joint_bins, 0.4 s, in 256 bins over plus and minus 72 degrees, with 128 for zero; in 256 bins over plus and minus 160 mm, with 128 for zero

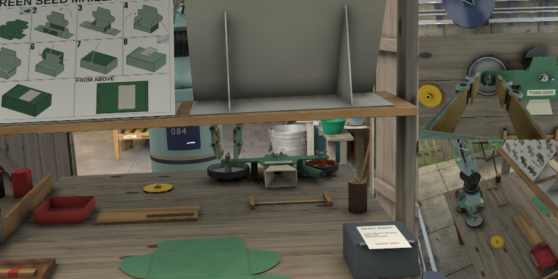R joints -17 39 132 0 9 26, 570 164 942, 0 0 -100, 16 99 0, 41. Torso joints 231. Camera 2398 171 1363, -98 -3 -21, -2 100 -5

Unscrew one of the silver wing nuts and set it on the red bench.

128 128 128 126 128 192 59 128
